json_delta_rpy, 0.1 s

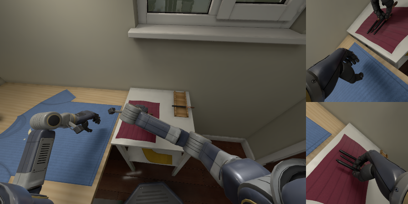R 494 56 854, 0 -1 -100, 98 -21 0, 6, tips 15 34 124, 24 55 125, 6 56 125, -10 42 56, -22 42 51. L 454 305 862, 0 0 -100, -90 44 0, 39, tips 15 -20 124, 21 -74 125, 4 -74 125, -12 -75 122, -28 -76 109. Base. Camera 112 -3 1423, 67 -4 -75, -6 -100 0

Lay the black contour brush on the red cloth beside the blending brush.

{"right": {"position": {"x": -0.5, "y": 1.7, "z": -11.7}, "grip": 0.00}}
